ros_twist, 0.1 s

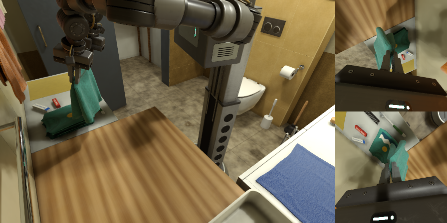R 578 -35 1175, 32 1 -95, -91 30 -30, 7. L 622 105 1175, 25 -20 -95, 91 -29 30, 8. Base. Camera 498 802 1513, -25 -75 -62, -95 32 0

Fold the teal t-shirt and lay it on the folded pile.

right_twist: {linear: {x: 0.065, y: -0.040, z: -0.002}, angular: {x: -0.06, y: -0.12, z: 0.29}}
right_gripper: {position: 0.007}
left_twist: {linear: {x: 0.022, y: -0.028, z: 0.000}, angular: {x: -0.07, y: -0.20, z: 0.29}}
left_gripper: {position: 0.007}
cmd_vel: {linear: {x: 0.000, y: 0.000}, angular: {z: 0.00}}
